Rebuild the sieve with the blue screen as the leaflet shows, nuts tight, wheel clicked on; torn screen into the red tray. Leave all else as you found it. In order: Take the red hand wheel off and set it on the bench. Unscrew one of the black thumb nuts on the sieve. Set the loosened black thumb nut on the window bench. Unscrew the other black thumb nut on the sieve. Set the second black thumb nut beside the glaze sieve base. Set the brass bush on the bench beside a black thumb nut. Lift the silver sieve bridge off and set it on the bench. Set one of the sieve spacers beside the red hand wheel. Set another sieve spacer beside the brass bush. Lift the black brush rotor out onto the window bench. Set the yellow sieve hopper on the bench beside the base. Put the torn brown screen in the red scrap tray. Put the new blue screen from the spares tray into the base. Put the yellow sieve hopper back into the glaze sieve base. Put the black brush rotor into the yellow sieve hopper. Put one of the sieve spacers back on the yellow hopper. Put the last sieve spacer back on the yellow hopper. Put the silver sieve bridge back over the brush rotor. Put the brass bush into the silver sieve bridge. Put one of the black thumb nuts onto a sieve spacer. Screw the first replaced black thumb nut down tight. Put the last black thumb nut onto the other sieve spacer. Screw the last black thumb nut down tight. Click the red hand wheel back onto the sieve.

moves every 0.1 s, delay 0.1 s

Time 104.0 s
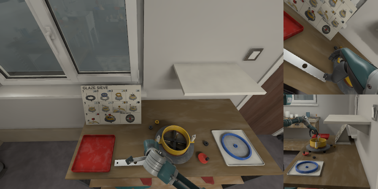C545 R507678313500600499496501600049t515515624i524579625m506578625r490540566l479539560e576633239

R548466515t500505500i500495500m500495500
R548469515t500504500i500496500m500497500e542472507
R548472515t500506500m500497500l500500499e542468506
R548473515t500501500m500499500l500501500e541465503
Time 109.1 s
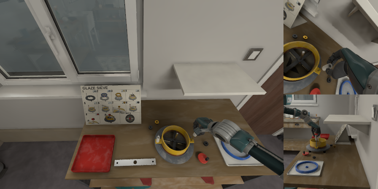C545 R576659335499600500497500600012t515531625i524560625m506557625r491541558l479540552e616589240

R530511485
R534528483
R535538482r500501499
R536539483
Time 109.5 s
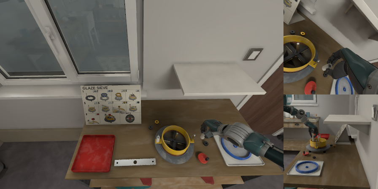C545 R589663329499600500497500600012t515531624i524559625m507557625r490541557l478541551e620578236

R535540483
R534540483
R527544485
R519546490
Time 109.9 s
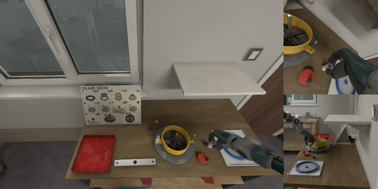C545 R603680323499600500497500600012t515531624i524559625m507557625r490542556l478541551e618582235

R508538495
R502525498
R499514499
R499508499
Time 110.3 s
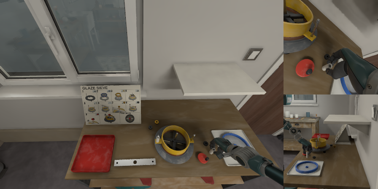C545 R606693321499600500497500600012t515531624i524559625m507557625r490542556l478541551e615589236

hold
R498501498
hold
hold
Rt500508498i499497499m499496498
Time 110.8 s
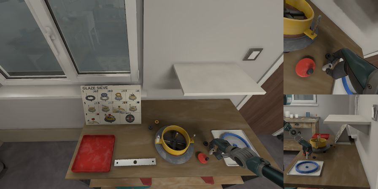C545 R607695322499600500497500600013t515530625i524560625m506557625r490542556l478541551e615591237

R498500498t500501500i500499500m500499500
Rt500499500i500501500m500501500
R498499498t500499500i500502500m500502500
Rt500498500i500503500m500502500
R498496498t500498500i500503500m500503500
R499486498t500493500i500508500m500511500r500500503l500500502
R497474499t500492500i500509500m500513500r500499504l500499503
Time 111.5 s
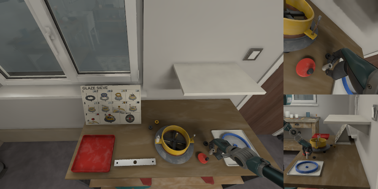C545 R607694321499600500497500600019t515528625i524563625m507561625r490542556l478541551e615591236

R489461500t500495500i500508500m500510500r500497505l501498506
R479455501r500499506
R467457503l500500503
R458463505r500501503l500500502e504488500
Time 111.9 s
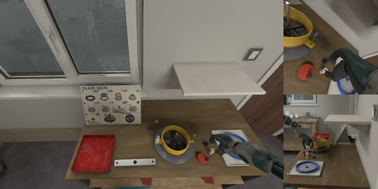C545 R602679322499600500497500600036t515521625i524572625m507572625r490540563l479539557e618582234

R454467506r500500502l500500502
R454468507
R451473506
R449478506
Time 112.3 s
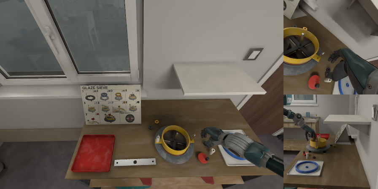C545 R584665325499600500497500600036t515521625i524572625m507572625r490540566l479540559e619580234

R447483507
R446487508
R445489507
R444491507
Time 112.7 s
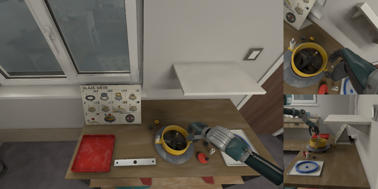C545 R563659328499600500497500600036t515521625i524572625m507572625r490540566l479540559e614594236

R445495507
R445501508
R445506507
R446510507
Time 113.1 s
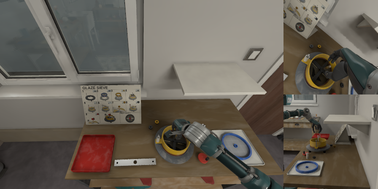C545 R542658331499600500497500600036t515521625i524572625m507572625r490540566l479540559e601612244

R450518506
R457524506e466522513
R473525503
R489519501
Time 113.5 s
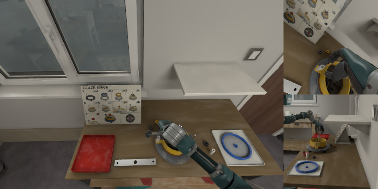C545 R523667334499600500497500600036t515522625i524572625m507572625r490540566l479540559e584626252

R498512499
hold
R499501499
R499500499
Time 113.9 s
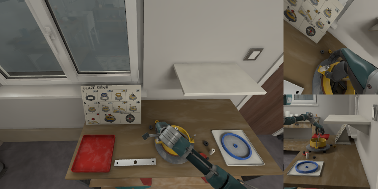C545 R522670334499600500497500600036t515522625i524572625m507572625r490540566l479540559e583627251

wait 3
R499506499t500506500i500495500m500495500
R499512498
R499517498t500506500i500495500m500495500
R499516498t500506500i500495500m500495500
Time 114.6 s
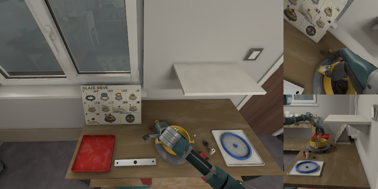C545 R522673334499600500497500600028t515526625i524569625m507569625r490540566l479540559e582627250

R499511499t500505500i500495500m500495500
R499505499t500505500i500495500m500495500
R499502499t500505500i500495500m500495500
Rt500501500i500495500m500495500
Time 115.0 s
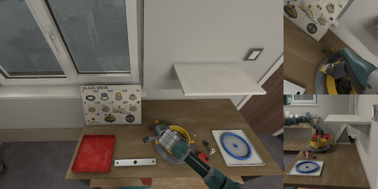C545 R522677334499600500497500600017t515531625i524563625m507563625r490540566l479540559e581628249

Rt500500499i500494500m500500499
Rt500506498i499498499m500498499
Rt501513496i499498498m499496498r500500499l500500499
Rt501515496i499498498m499494498r500500497l500500497
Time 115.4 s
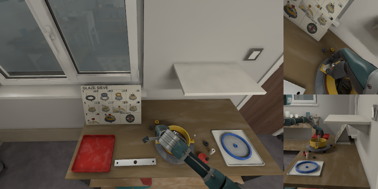C545 R522678334499600500497500600015t515531625i524559626m507562625r490540566l479540559e581628249

Rt501513497i499496499l501500497
R500492499t501511497r500500497
R500479500r500500497l501501498
R499467500i499495498l500500498
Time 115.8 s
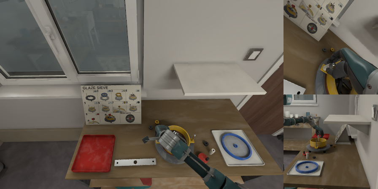C545 R522676334499600500497500600013t516534624i524560626m506562625r490540562l479540556e582628250

R499462500t500511497r500500497l500500498
R499462499t500513496i499494498m500493497r500500497l500500498
R499463499t500511497i499495499l500501498e506492513
R497468506t500513496r500501498l500501498
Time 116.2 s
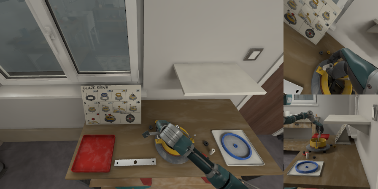C545 R522663334499600500497500600012t515534625i524560625m506562625r490540559l479540554e583626252

R493477518t500511497i499496499m500494498
R488494530r500501499l500501499
R486514537r499501499l500501499
R485528540
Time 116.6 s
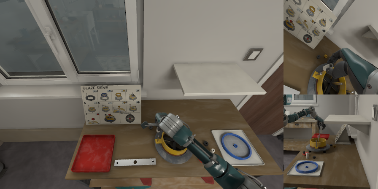C545 R519655342499600500497500600012t515534625i523560625m506562626r490541557l478541552e578626263

R486532541t501512496i499495498m500492497r499501499
R486532541t501514496i499494498r500502499
R486532540t501515495m500491496
R485532540
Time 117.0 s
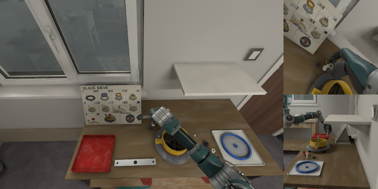C545 R514667357499600499497501600012t515534625i523559625m506562626r490542556l478542551e570627269

R486532541
R488536536
R491542527
R494541516
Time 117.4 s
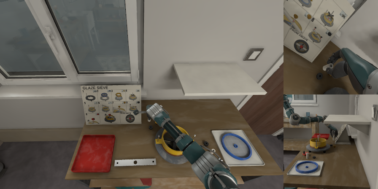C545 R509682374499600499497501600012t515534624i523559625m507562626r490543556l478542551e554625281

R497532506
R499520501
R500513498
R500506498t501510497i499496498m499493497
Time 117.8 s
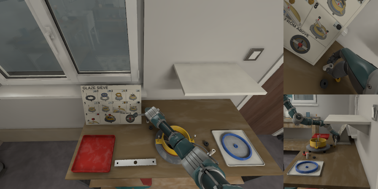C545 R508693377499600499497501600012t515534624i523559625m507562626r490543556l478542551e549625282

hold
R500502499t501512496
Rt501514496i499495499m500493497
Rt501515495m500492497
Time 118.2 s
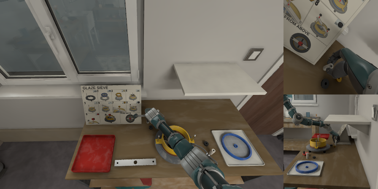C545 R508695378499600500497500600012t515533624i523559625m506561625r490543556l478542551e549625283

Rt501511497i500496499m500494498
Rt500504499i500499499m500498499
R499501498t500499500i500501499m500501500
R499500498t500499500i500502500m500501500e502498502
Rt500498500i500502500m500502500
R500498499t500498500i500503500m500502500
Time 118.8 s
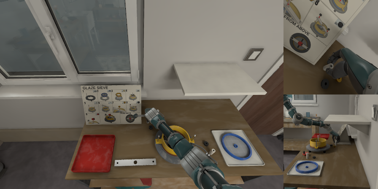C545 R508695377499600500497500600015t515532625i524561624m506563625r490543556l478542551e549625283

R500495499t500493500i500506500m500506500r500499501l500499501
R500485499t500490500i500510501m500509500r500500503l500500503
R499476499t500492500m500507500r500499505l500499504
R499480499r500497505l501497504
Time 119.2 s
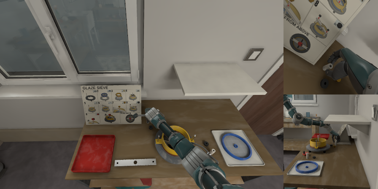C545 R508693377499600500497500600027t515526625i524567625m506569625r490543557l478541552e550625282

R499491498r500498505l501498505
Rr500499504l500500503
Rr500501503l500500503
Rr500500502
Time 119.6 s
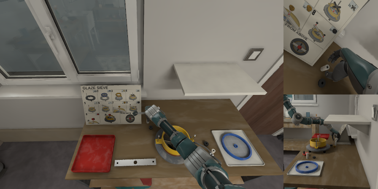C545 R508688377499600500497500600036t515521625i524572626m506572625r490540564l478540558e552625282

Rt500499500i500502500m500499500
Rt500492501i499511502m499492496
Rt500480501i496522501m499475477
Rt500472499i495528498m500474462
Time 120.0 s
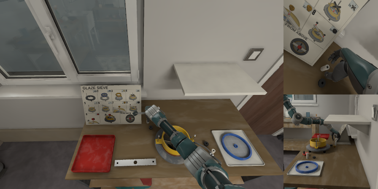C545 R508688377499600500497500600041t515517625i523579627m505567623r490540565l478539559e552625282

Rt501474497i494523496m501483461r500500501
Ri495513497m501495475
Rm500498489
Rm500499494
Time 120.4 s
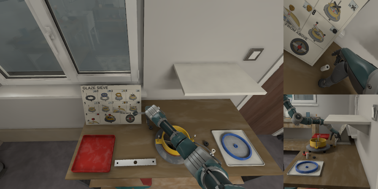C545 R508688377499600500497500600071t515489623i516606624m506544580r490540566l478539559e552625282

Rm500500496
R503489495t499511502i499495502
R510472488501500499500t500516502i500489502
R520462478502500499500t500516498i500489501
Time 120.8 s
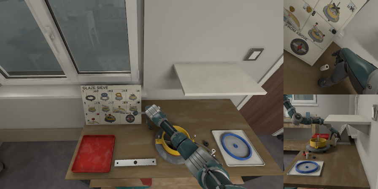C545 R510683375499600500497500600061t515496624i515600625m506544575r490540566l478539559e556625280

R529467468t500511493i500488498
R535475462501500500500t500510487i500489491e547500470
R537478460501500500500t500510485i500487484e548496468
R537478460501500500500t501511489i501489485e547492467
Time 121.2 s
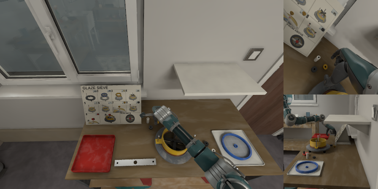C545 R523671362500600503497497600036t516512613i515583617m506544575r490540566l478539559e573625269

R537478460501500500500t501513494i501490491
R537479460i501490497
R537479460501500500500t500501499i500497499m500500499r500500499
R537482461i500498500r500499500
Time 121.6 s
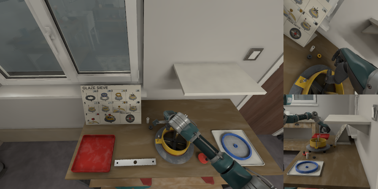C545 R536664349500600505497495600019t517524607i517572608m506544575r490540566l478539559e587622258

R537488461501500500500t500499500i500497500r500499500
R529498469t500502500r500500501
R516508482501500499500t501504500r500501500
R504511494t500503499i500497499
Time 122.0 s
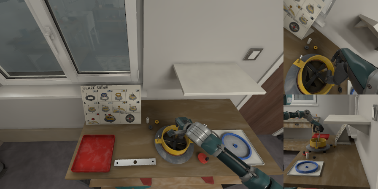C545 R549660336500600507497493600019t516523607i517569608m506544574r490540566l478539559e601612244

R500509499t500501500i500500499
Rt500500499i500498499
Rt501500500i500501500
hold
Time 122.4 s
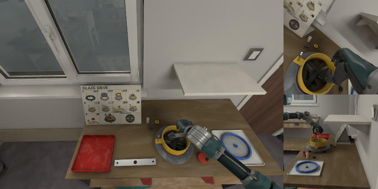C545 R550664335500600507497493600016t517525606i517568607m506544574r490540566l478539559e602612242

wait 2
R499510499t500505500i500496500
R499520499
R499523499i500496500
R500518499t500502500i501496500m500500501
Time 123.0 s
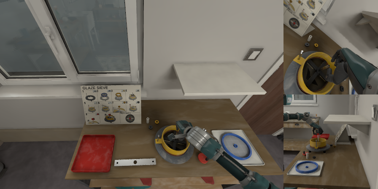C545 R550669335500600507497493600010t518529606i517565607m506544574r490540566l478539559e600614241

R500511499500500500500i501496500
R499506498t500502500i501495500
R499502499t500503500i500495500
R499501499t500503500i500495500
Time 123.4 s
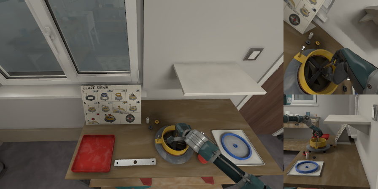C545 R550673335500600507497493600007t518531606i518561608m506543574r490540566l478539559e599615240

Rt500503500i500495500
R499500499t500503500i500495500
Rt500503500i500501500
Rt500499499i500499499
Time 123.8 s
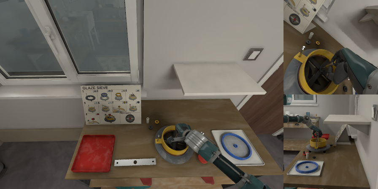C545 R550673335500600507497493600000t517535607i518556608m506543574r490540566l478539559e599615240

R499500499t501502498i501496498m500500498r500500498l501500499
Rt501505497i502492496m500500497r500500497l501500497
Rt501507497i502492496m500500497
R499493499t500508497i501492496m500500497r500500497l501500497
R499480499m500500497r500500497l501501498
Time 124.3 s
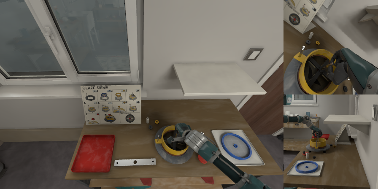C545 R550673335500600507497493600000t518535606i520555607m506544572r490540563l479539557e599615240

R499469499t501508496i501492496m500500497l500501498e512486505
R499465499m500500497r500500497l500500498e513484507
R499466499m500500497l500500498
R499466499
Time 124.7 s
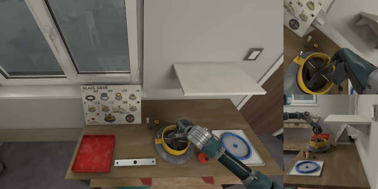C545 R550660335500600507497493600000t518535606i520555608m506544567r490540560l479540554e603610242

R492465499m500500497r500501497l500501498
R481463499
R466468500
R454481500m500501498r499501499l500501499
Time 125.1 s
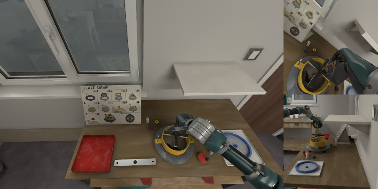C545 R546648335500600507497493600000t518535606i520555608m506544565r491541557l479541552e604609246

R446493500
R444497499
R444496499r500502499e459524526
R445496499e458520526
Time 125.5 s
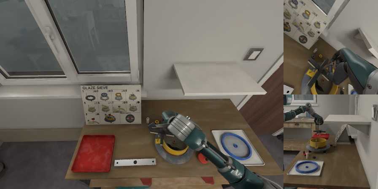C545 R522645335500600507497493600000t518535606i520555608m506545563r490542556l478541551e586622258

R448502500e459517521
R452513500e462516513
R460527499e470514503
R470539499e479512494
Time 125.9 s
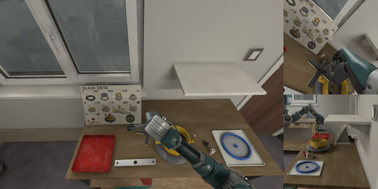C545 R504649335500600506497494600000t518535606i520555608m506545563r490543556l478541551e571629264

R478548498e486511489
R483551499e488510488
R487551499e490508488
R492549499e493506489
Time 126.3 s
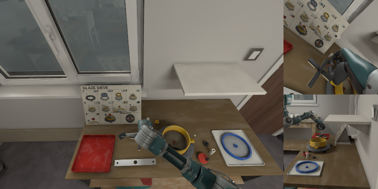C545 R497667335501600506497494600000t518535606i520555608m506545563r490543556l478541551e566632261

R497543499e497504491
R500532499
R500519499
R500511499
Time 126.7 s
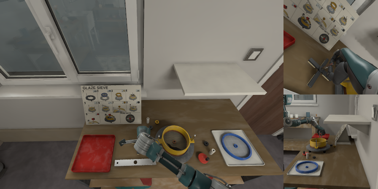C545 R496683335500600506497494600000t518535606i520555608m506545563r490543556l478541551e564634258

R499505499
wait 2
Rt501504498i500496498
Rt500500501i500499500
R500501499t500499500i500501500
R500500499t500498500i500502500
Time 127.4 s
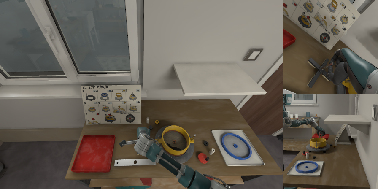C545 R495684336500600507497493600001t517534606i519556608m506545563r490543556l478541551e563634258

R500499499t500497500i500503500
R500497499t500497500i500503500
R500488499t500492500i499510500m500499504r500498504l500500502
R499478499t499492501i498510500m500498507r500499503l500499503
R499470499t499495501i498508500m500499509r500498507l501498506
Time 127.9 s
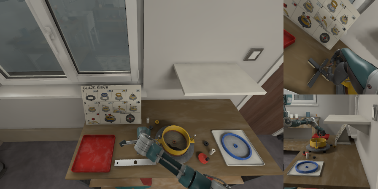C545 R496683335500600506497494600008t517530606i519560608m506544564r490543556l478541551e564634257

R499470499t500499500r500500504
R499480499m500501504r500500504l500500503
Rr500500502l500500502
R499499499m500500502r500500502l500500502
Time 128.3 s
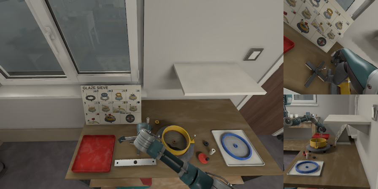C545 R496672335500600507497493600016t517525606i517568608m506543572r490542563l479540557e564633259

hold
Rr500499501
Rt500499502i500501502m500500501l500500501
Rt500494509i500509510m499501511
Rt500481517i501523517m499511532r500500501
Rt499470516i504530514m499540547
